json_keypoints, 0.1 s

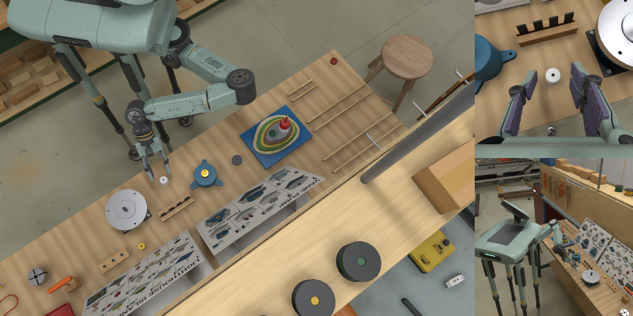R 257 -467 75, 31 -56 -77, -88 -48 0, 50. Base. Camera 594 -808 1412, -4 31 -95, 98 17 1
{"arm": {"points": [219.7, -399.4, 167.1, 287.5, -449.8, 75.0, 225.9, -483.4, 74.7]}, "base": [0.0, 0.0, 0.000]}

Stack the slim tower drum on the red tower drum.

{"arm": {"points": [223.3, -402.8, 156.1, 291.1, -453.3, 64.0, 229.5, -486.9, 63.7]}, "base": [-0.1, -0.2, 0.000]}
